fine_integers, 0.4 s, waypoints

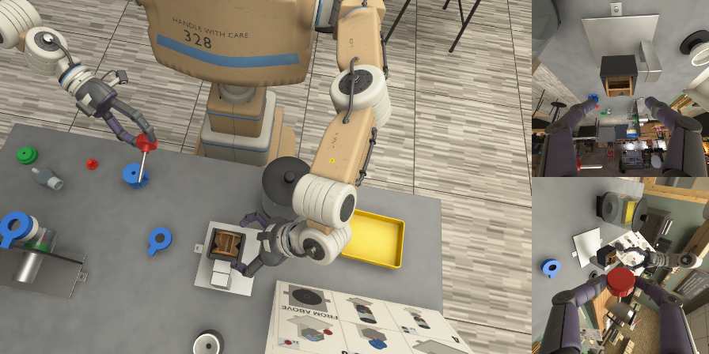R 391 -107 1121, 42 78 -47, -5 54 84, 32, tips 0 -25 145, 0 24 146. L 550 114 1020, -2 -61 -79, 100 -4 1, 72, tips 0 45 146, 0 -44 147. Base. Camera 680 161 1740, -37 -2 -93, -14 99 3
39134,-10661,112075,2282,23890,13256,3171,0,-2451,14497,0,2381,14594,54987,11357,102025,18779,18082,-6376,7171,0,4457,14592,0,-4374,14667,0,0,0

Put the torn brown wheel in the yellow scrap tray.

39133,-10672,112084,2279,23882,13266,1677,0,1859,11943,0,-3231,10319,54866,9753,100090,18796,18079,-6371,6048,0,3845,14594,0,-3874,14667,14,9,4
